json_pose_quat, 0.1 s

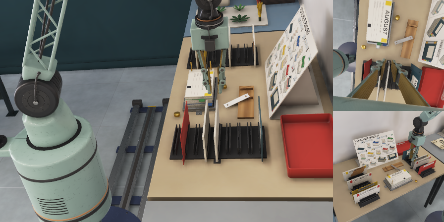R 180 -567 156, 3 0 -100, 0 -100 0, 23. Camera -1107 -678 942, 81 19 -56, 13 -98 -13
{"arm": {"position": [0.180, -0.567, 0.156], "rotation": [0.002, -1.000, -0.002, -0.014], "gripper": 0.023}}

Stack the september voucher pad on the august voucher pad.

{"arm": {"position": [0.129, -0.573, 0.136], "rotation": [-0.001, -1.000, -0.002, 0.001]}}
